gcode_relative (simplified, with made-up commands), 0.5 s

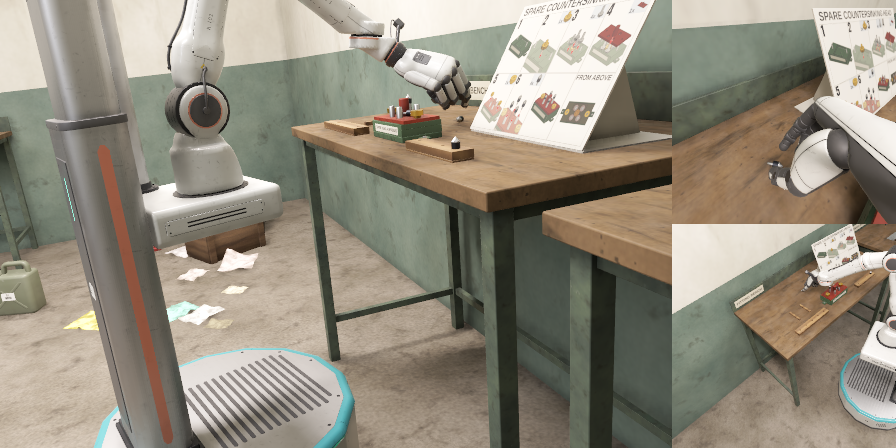R 718 -116 915, 57 13 -81, 26 -96 3, 18, tips 21 39 177, 22 94 178, 8 62 105, -14 57 93, -30 55 85. Base. Camera -375 -1227 1058, 50 82 -28, 83 -55 -11

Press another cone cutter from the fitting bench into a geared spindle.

G91 G1 X-5.1 Y-3.8 Z-10.3 A0.1 B-0.4 C0.4 S18.0
M100 (index) 1.3 -0.7 0.0
M100 (middle) -1.6 0.4 0.3
